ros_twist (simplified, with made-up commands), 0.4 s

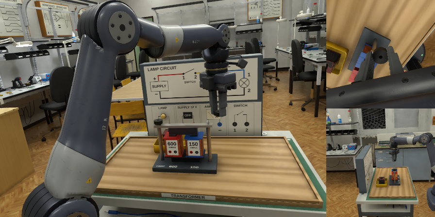R 508 -224 1063, 0 0 -100, -62 -79 0, 27. Camera -216 -352 1294, 88 38 -27, 37 -92 -10

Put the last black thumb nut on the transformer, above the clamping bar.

twist: {linear: {x: -0.001, y: 0.074, z: -0.030}, angular: {x: 0.00, y: 0.00, z: 0.00}}
gripper: {position: 0.000}
